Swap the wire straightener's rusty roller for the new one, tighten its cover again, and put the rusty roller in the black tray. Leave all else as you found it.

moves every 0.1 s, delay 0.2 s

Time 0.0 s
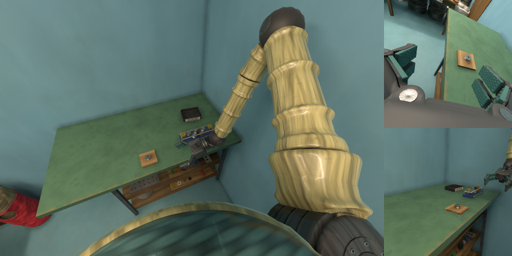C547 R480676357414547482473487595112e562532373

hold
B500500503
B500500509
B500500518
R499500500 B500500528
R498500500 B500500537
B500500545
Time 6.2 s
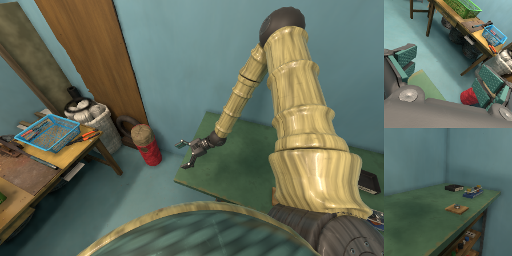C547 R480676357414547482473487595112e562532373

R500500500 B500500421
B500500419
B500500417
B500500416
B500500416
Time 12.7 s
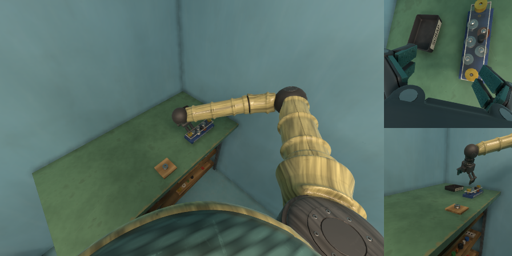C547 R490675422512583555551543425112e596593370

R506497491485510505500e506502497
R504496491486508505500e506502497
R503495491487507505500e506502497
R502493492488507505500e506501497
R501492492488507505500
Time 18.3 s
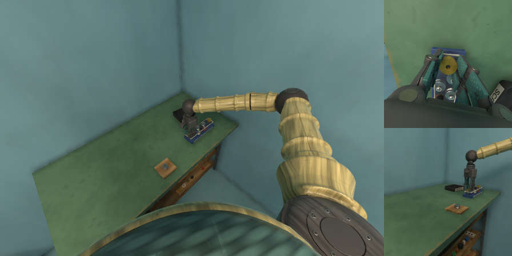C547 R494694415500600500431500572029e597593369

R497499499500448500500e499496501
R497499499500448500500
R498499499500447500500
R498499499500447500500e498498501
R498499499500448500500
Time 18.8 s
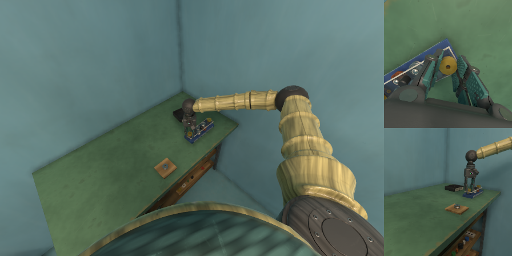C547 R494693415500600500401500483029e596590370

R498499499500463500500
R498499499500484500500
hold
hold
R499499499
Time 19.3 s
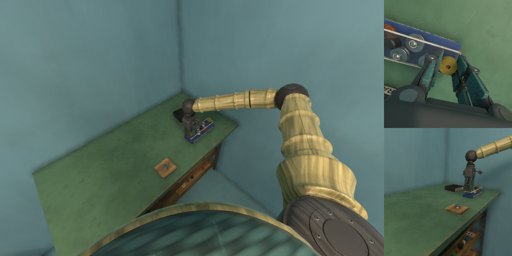C547 R494693415500600500430500429029e595590370

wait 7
R500499499500500500513
hold
R499499500
hold
R500500500500501500500
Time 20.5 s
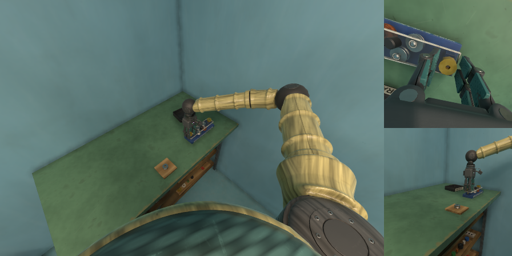C547 R494693415500600500430500429042e596590370

R500499500500517500500
R499499499500538500500
R498499499500549500500e503505498
R499500499500552500500
R500500500500552500500
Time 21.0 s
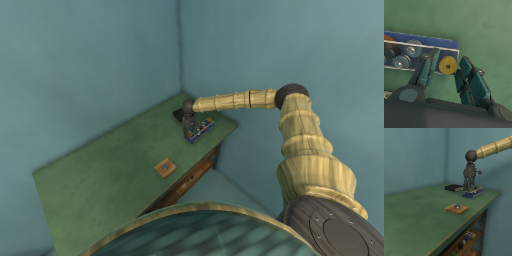C547 R494693415500600500409500459042e596591370

R500500500500552500500e501504499
R499500500500552500500
R499500499500552500500e502507498
R499499500500551500500
R500500499500552500500
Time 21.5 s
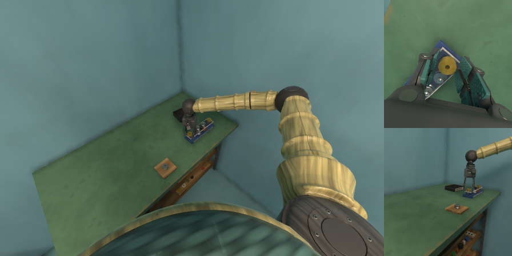C547 R494693415500600500415500553042e597593369

R499499499500552500500e503504498
R499499499500552500500
R500500500500552500500
R500500500500552500500e502506498
R500500500500552500500
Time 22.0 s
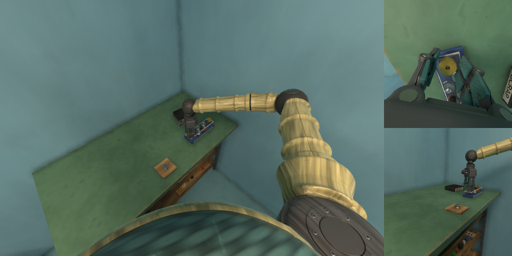C547 R494693415500600500497500600042e597595369

R500499499500552500500
R499499499500551500500e502506498
R499500499500551500500
R499500500500552500500
R500500500500552500500e501507498
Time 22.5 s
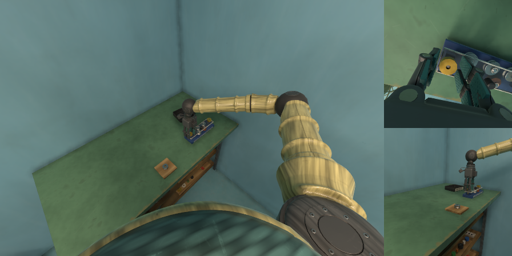C547 R494693415500600500581500559042e598598368

R500500500500552500500
R500500500500552500500
R499499500500552500500e502505498
R499499499500551500500
R500500499500552500500
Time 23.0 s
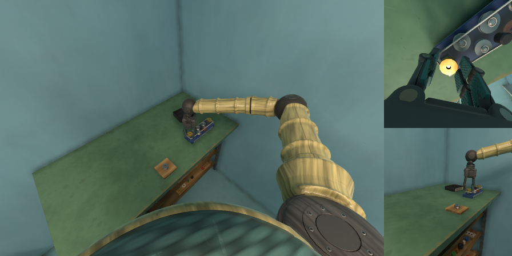C547 R494693415500600500594500465042e598601367

R500499500500552500500e501507498
R500499500500552500500
R500500499500540500500
R499500499500520500500
hold
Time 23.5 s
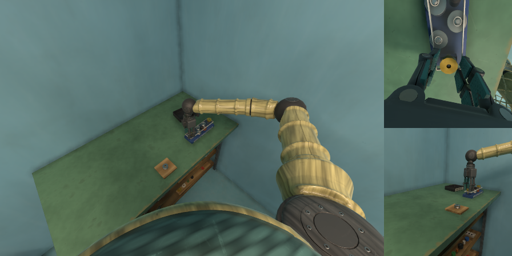C547 R494693415500600500526500403042e599604366

hold
R500499500500499500478
hold
hold
R499500499
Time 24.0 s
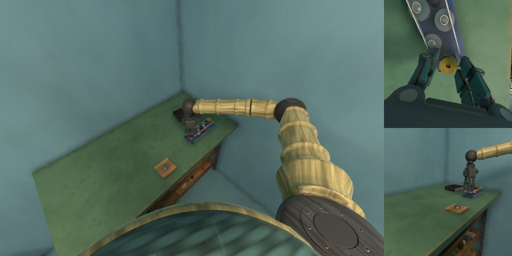C547 R494693415500600500517500401034e599604366

R499500499500488500500
R499500499500468500500e498499501
R499500500500453500500
R499500500500448500500
R499500500500448500500e498496502
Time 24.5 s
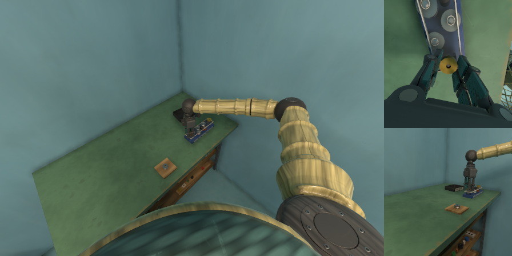C547 R494693415500600500546500411031e599603366

R499500500501448500500
R499500500501448500500
R499500501501448500500e498495502
R499500501501448500500
R499500501501448500500
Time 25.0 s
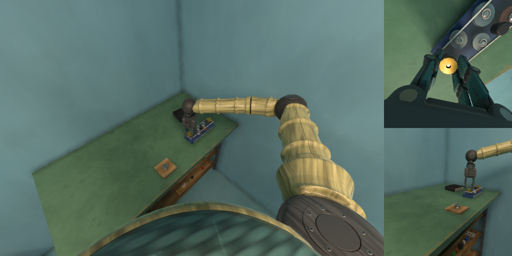C547 R494693415500600500599500489031e598600367

R499500501501448500500e500495501
R498500501501448500500
R498500501501448500500e499497501
R498500501501448500500
R498500501501448500500
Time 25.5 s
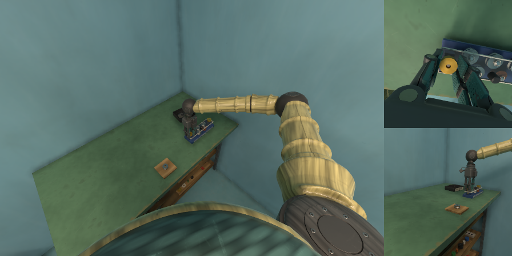C547 R494693415500600500564500576031e598597368

R497500501501448500500e499497501
R497500501501448500500
R497500500501448501500
R497500500501448501500
R497500500501448500500e499497501
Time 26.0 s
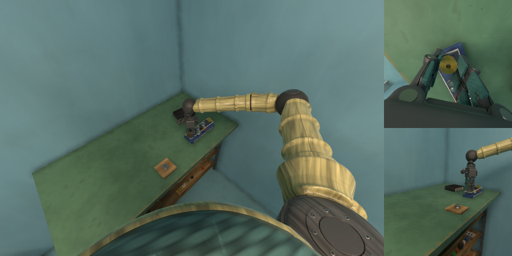C547 R494693415500600500473500596031e597594369

R497500500501448500500
R497500499500448501500
R497500499500448501500e498498501
R498500499500448500500
R498500499500448500500
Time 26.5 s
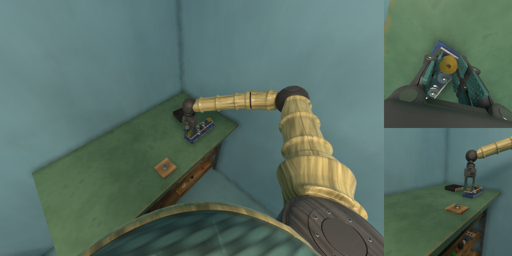C547 R494693415500600500405500531031e596591370

R498500499500448500500e499496501
R498500499500448500500
R498500499500454500500
R499500499500473500500e500500500
hold
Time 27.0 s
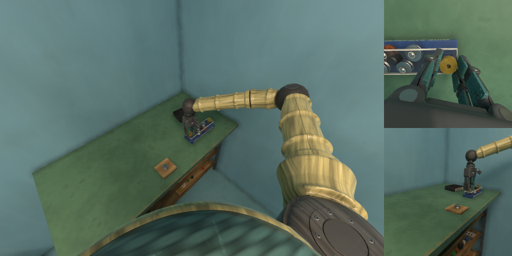C547 R494693415500600500420500440031e595589370

hold
R499500499500500500511
hold
hold
hold
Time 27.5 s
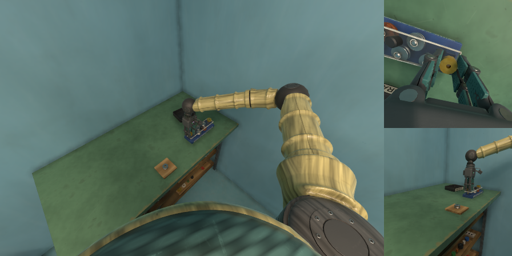C547 R494693415500600500430500428040e595590370

R500500499500501500500
R500500499500516500500
R500499500500537500500
R499499500500548500500e501504499
R499499500500551500500
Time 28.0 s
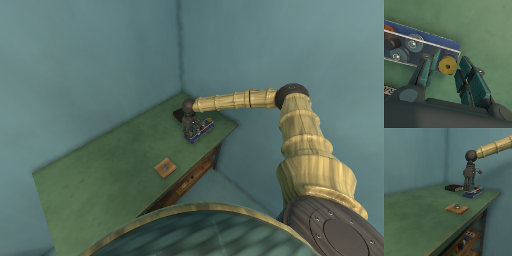C547 R494693415500600500424500435042e596590370

R500500499500552500500
R500500500500552500500e503505498
R499500499500552500500
R499500499500552500500e502507498
R499499500500552500500
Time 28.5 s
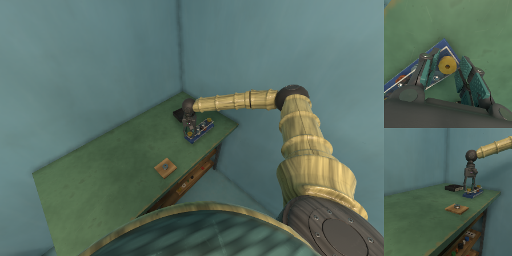C547 R494693415500600500406500534042e597592369

R500500500500551500500
R499500500500551500500e503504498
R499500499500552500500
R500500499500552500500
R500499500500552500500e502506498
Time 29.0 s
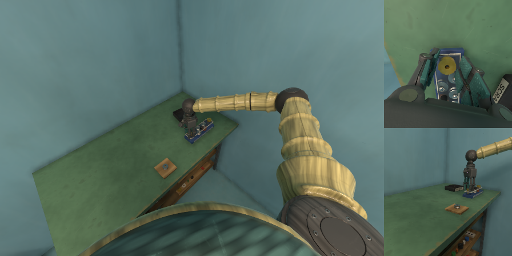C547 R494693415500600500475500597042e597595369

R500499500500552500500
R500500499500552500500
R499500499500552500500e502506498
R499500499500551500500
R499499500500551500500
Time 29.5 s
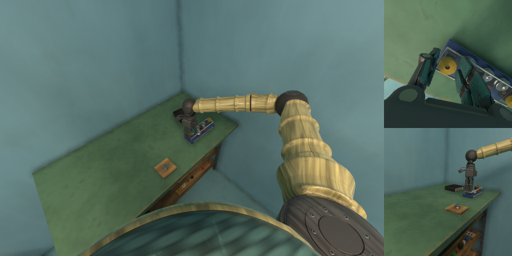C547 R494693415500600500567500574042e598597368

R500500500500552500500e502505498
R500500499500552500500
R500500499500552500500e501507498
R499499500500552500500
R499500500500552500500e501507498
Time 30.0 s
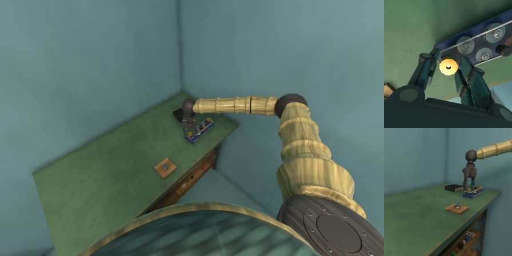C547 R494693415500600500599500487042e598600367

R499499500500552500500
R500500499500552500500
R500499500500551500500e501507498
R500500499500542500500
R500500499500522500500
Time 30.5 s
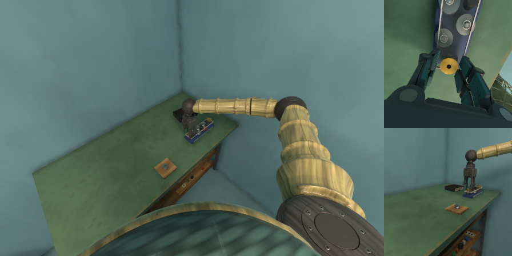C547 R494693415500600500544500410042e599603366

R499499500
hold
R499500500500500500478
hold
hold
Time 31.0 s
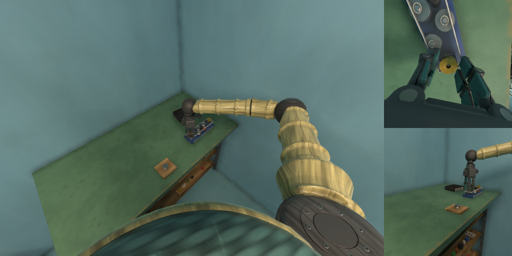C547 R494693415500600500517500401042e599604366

hold
hold
hold
R500499500500490500500
R500499500500469500500
R500499500500454500500e500495501
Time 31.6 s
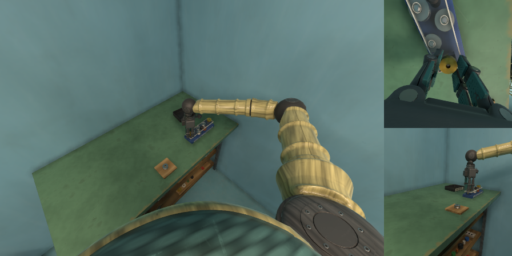C547 R494693415500600500518500402031e599604366

R499499500501449500500
R499499501501448500500
R499499501500447500500e498495502
R499499501501447500500
R499499501501448500500
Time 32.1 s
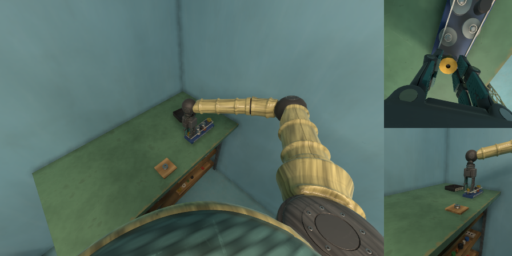C547 R494693415500600500587499450031e598601367

R499499502501448500500e498495502
R498499502501447500500
R498499502501448500500e500495501
R498499501501447500500
R498499501501447501500e500496501
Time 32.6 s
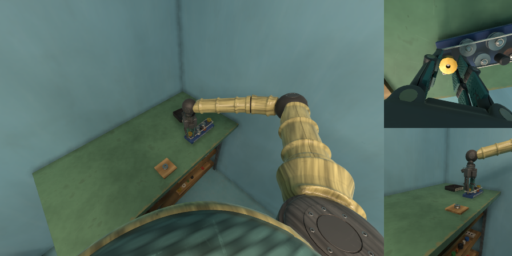C547 R494693415500600500590500544031e598598368

R497499501500448501500
R497499501501447500500
R497499501501448500500e499496501
R497499500500447501500
R497499500500447501500
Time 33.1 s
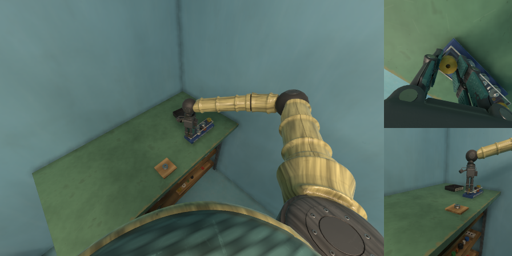C547 R495693415500600500514500599031e597595369

R497499500500447500500e499496501
R497499499500448500500
R497499499500447501500
R497499499500447501500e499496501
R497499499500447500500
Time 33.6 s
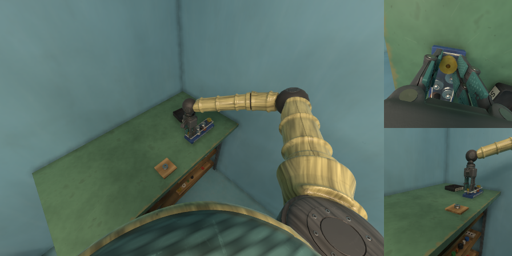C547 R495693415500600500426500567031e597592369

R498499499501448500500
R498499499500448501500e501496500
R499499499500448500500
R499499499500448500500e498499501
R499499499500453500500
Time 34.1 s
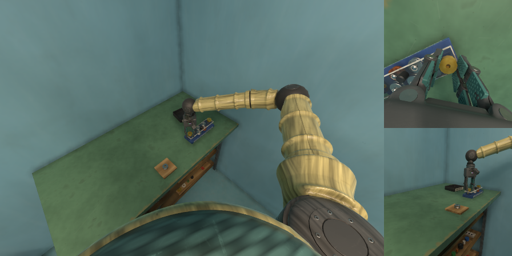C547 R494693415500600500403500475031e596590370

R499499499500472500500
hold
hold
R500499499500500500500
hold
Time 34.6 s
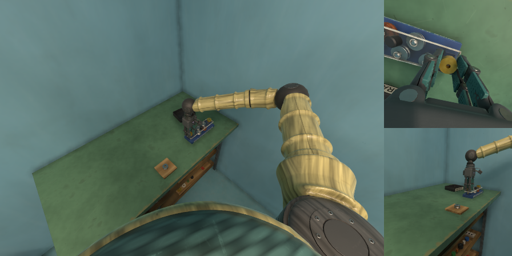C547 R494693415500600500430500429031e595589370

R500499499500500500511
hold
hold
hold
R499500500500505500500
R499500500500524500500
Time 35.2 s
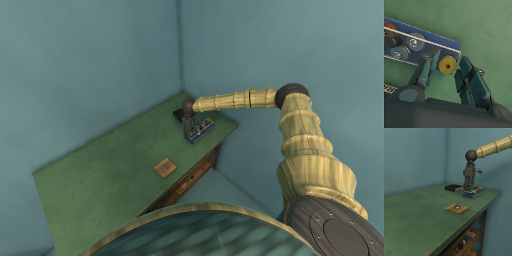C547 R494693415500600500430500429042e596589370

R500500500500542500500e501505499
R500500499500550500500
R500500499500552500500
R499499500500552500500e501504499
R499499500500552500500
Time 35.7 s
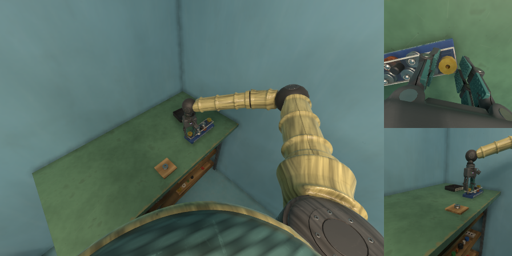C547 R494693415500600500400500493042e596591370

R500500499500551500500e503506498
R500500499500552500500
R500500499500552500500
R499499500500552500500e502505498
R499499500500552500500
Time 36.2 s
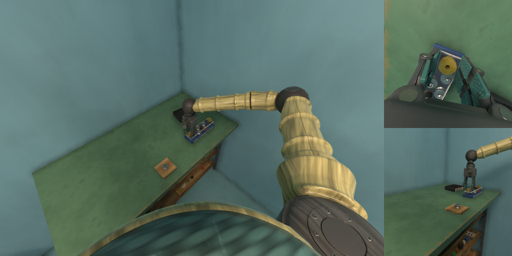C547 R494693415500600500438500579042e597593369

R499500499500552500500
R499500499500552500500e501504499
R499500500500552500500
R500499500500552500500e502507498
R500499500500552500500
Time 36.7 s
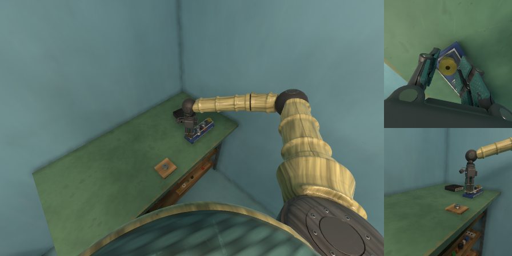C547 R494693415500600500531500595042e597595369

R500500499500552500500
R499499499500552500500e502505498
R499500499500552500500
R500500499500552500500
R500500500500552500500e501507498
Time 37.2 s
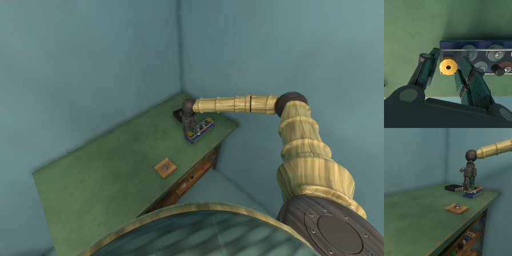C547 R494693415500600500596500527042e598598368

R500500500500552500500
R500500499500551500500
R499499499500552500500e501507498
R499500499500552500500
R500500500500552500500
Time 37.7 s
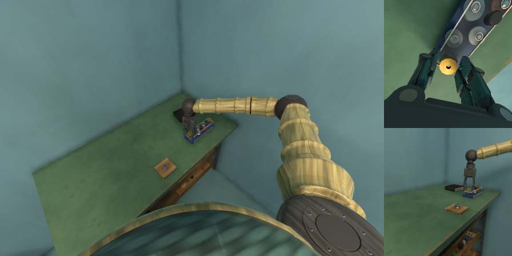C547 R494693415500600500577500436042e599602367

R500499500500551500500e501506498
R500500499500534500500
R499500499500514500500
hold
R499499500500500500478
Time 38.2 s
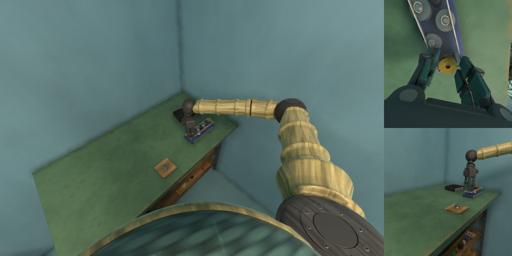C547 R494693415500600500517500401042e599604366

hold
hold
hold
R500500501500498500500
R500500501500482500500
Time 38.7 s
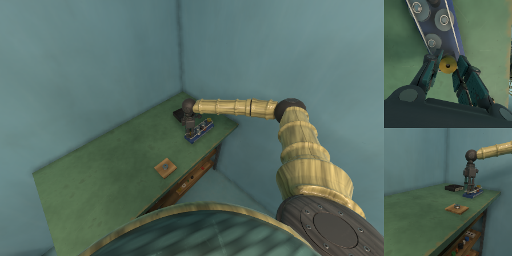C547 R494693415500600500517500401031e599604366

R500500501501462500500
R500500501501451500500e499495502
R500500501501448500500
R499500501501447500500e500496501
R499500502501448500500
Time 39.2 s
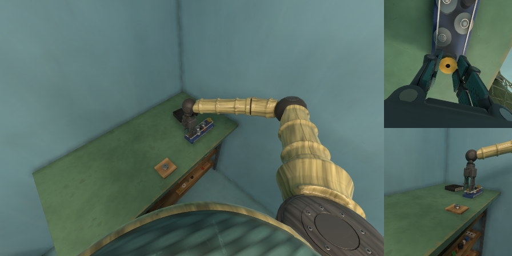C547 R494692415500600500574500433031e599601367

R499500502501447500500
R498500502501447500500e498495502
R498500502501447500500
R498500501500447501500
R497500501500448501500e499496501
